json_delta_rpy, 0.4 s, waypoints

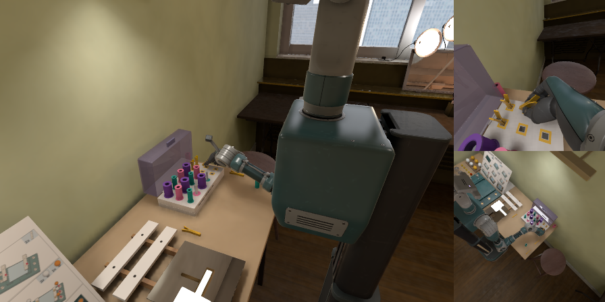R 501 -427 69, 71 -3 -70, -5 -100 0, 0, tips 15 36 124, 16 55 126, 7 44 69, -10 40 61, -20 39 55. Base. Camera 66 455 687, 31 -81 -49, -94 -35 -1

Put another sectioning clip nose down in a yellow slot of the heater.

{"arm": {"position": {"x": -1.5, "y": 1.1, "z": 13.1}, "rotation": {"roll": 0.4, "pitch": 15.8, "yaw": -2.1}, "thumb": {"thumb_x": 1.2, "thumb_y": 11.7, "thumb_z": -3.6}, "index": {"index_x": 2.0, "index_y": -11.8, "index_z": -4.2}, "middle": {"middle_x": 0.0, "middle_y": 0.0, "middle_z": -3.9}, "ring": {"ring_x": 0.0, "ring_y": 0.9, "ring_z": -3.8}, "little": {"little_x": -0.1, "little_y": 1.0, "little_z": -2.5}}, "base": {"forward": -0.2, "left": -0.1, "turn_left": 0.0}}
